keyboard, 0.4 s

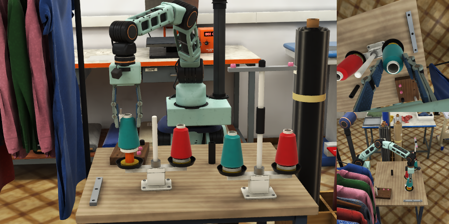R -139 426 1495, 0 100 -1, -100 0 -2, 53. Base. Camera 656, -1 26 97, 100 2 0

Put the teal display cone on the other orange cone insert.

> d1 f33 x8
